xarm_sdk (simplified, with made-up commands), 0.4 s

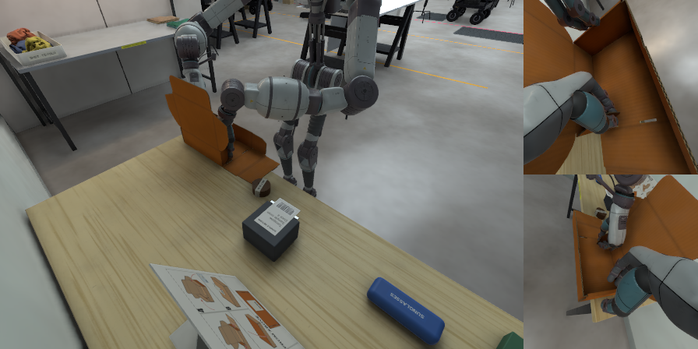R 607 -121 109, 0 -10 -100, 57 81 -8, 44, tips 22 26 153, 30 90 154, 6 90 155. L 667 100 23, 7 35 -93, -34 89 31, 0, tips 23 -45 153, 30 -63 152, 5 -61 152. Base. Camera 1155 769 643, -53 -52 -67, -69 73 -2
right.set_servo_cartesian([607.0, -120.7, 108.9, -175.4, 3.4, 145.1])
right.set_gripper_position(315)
right.move_thumb(21.6, 25.7, 153.1)
right.move_index(30.1, 90.1, 154.4)
right.move_middle(5.9, 90.3, 154.6)
left.set_servo_cartesian([666.9, 100.4, 23.1, 161.9, 10.5, -162.8])
left.set_gripper_position(0)
left.move_thumb(23.4, -44.8, 153.4)
left.move_index(29.8, -62.8, 152.0)
left.move_middle(5.5, -61.1, 152.3)
base.move(0.0, 0.0, 0.0)

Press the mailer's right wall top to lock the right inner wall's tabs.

right.set_servo_cartesian([618.8, -119.5, 108.2, -176.7, 4.8, 127.2])
right.set_gripper_position(317)
right.move_thumb(21.7, 25.4, 153.2)
right.move_middle(5.9, 90.4, 154.5)
left.set_servo_cartesian([665.6, 102.5, 11.4, 160.6, 10.6, -163.1])
left.move_thumb(25.7, -77.5, 140.1)
left.move_index(29.0, -48.4, 145.7)
left.move_middle(6.3, -55.2, 148.8)
base.move(0.0, 0.1, 0.0)
